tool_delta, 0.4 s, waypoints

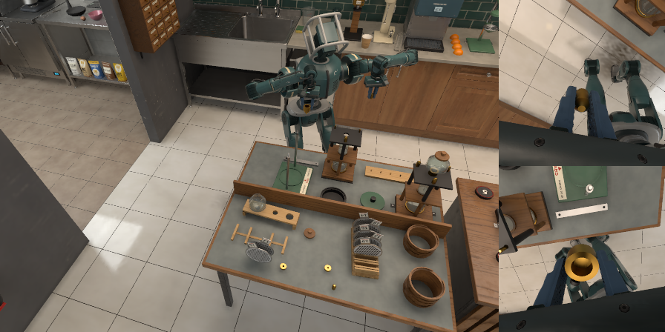R 264 1067 1442, 0 100 -1, -97 0 23, 39. L 649 1096 1559, 0 100 -1, -100 0 -4, 17. Base. Camera 1480, -4 73 69, 100 5 0

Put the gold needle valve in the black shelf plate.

R499500499500500500485 L499500500500500500483 B548519430
